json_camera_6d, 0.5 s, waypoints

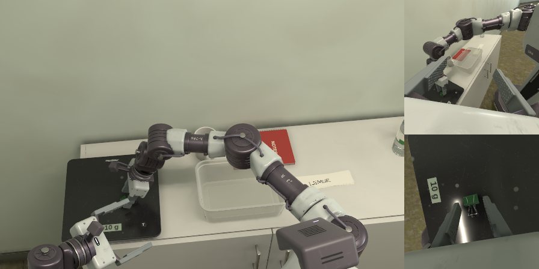R -238 201 1695, -41 63 66, -15 -76 63, 47. L -157 210 1259, 72 -27 64, 48 86 -18, 104. Camera 1485, -1 -64 -77
{"right": {"position": [-0.238, 0.201, 1.695], "rotation": [-0.899, -0.157, -0.409, -0.152, -0.763, 0.629], "gripper": 0.047}, "left": {"position": [-0.157, 0.210, 1.259], "rotation": [0.498, -0.436, -0.750, 0.484, 0.857, -0.177], "gripper": 0.104}}

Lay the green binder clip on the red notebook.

{"right": {"position": [-0.243, 0.210, 1.704], "rotation": [-0.897, -0.159, -0.411, -0.151, -0.765, 0.626], "gripper": 0.033}, "left": {"position": [-0.157, 0.210, 1.259], "rotation": [0.499, -0.435, -0.749, 0.483, 0.858, -0.177], "gripper": 0.104}}
